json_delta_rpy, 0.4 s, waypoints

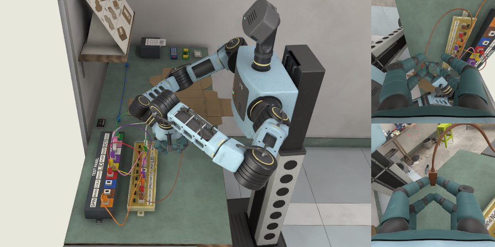R 339 96 156, -69 54 -48, 71 64 -30, 8, tips 19 -12 130, 19 12 130, -19 6 128, -19 -4 128. L 396 231 286, -13 -25 -96, 99 -7 -12, 28, tips 18 22 132, 19 -22 131, -19 -22 131, -19 22 131. Base. Camera 503 1174 1173, -12 -76 -64, -99 13 4

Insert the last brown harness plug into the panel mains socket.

{"right": {"position": {"x": 10.2, "y": 15.3, "z": 20.8}, "rotation": {"roll": 24.2, "pitch": -0.4, "yaw": 6.2}, "grip": 0.00, "thumb": {"thumb_x": 0.0, "thumb_y": 15.0, "thumb_z": -6.0}, "index": {"index_x": 0.0, "index_y": -24.0, "index_z": -13.0}, "middle": {"middle_x": 0.0, "middle_y": -17.0, "middle_z": -9.0}, "ring": {"ring_x": 0.0, "ring_y": 15.9, "ring_z": -9.0}}, "left": {"position": {"x": -40.1, "y": -89.1, "z": 17.1}, "rotation": {"roll": -10.7, "pitch": -5.8, "yaw": -32.9}, "grip": 0.26, "thumb": {"thumb_x": -0.1, "thumb_y": 0.5, "thumb_z": 0.1}, "index": {"index_x": 0.0, "index_y": -0.6, "index_z": 0.3}, "middle": {"middle_x": 0.0, "middle_y": 0.0, "middle_z": -0.1}, "ring": {"ring_x": 0.0, "ring_y": 0.6, "ring_z": 0.0}}, "base": {"forward": 0.0, "left": -0.1, "turn_left": 0.0}}
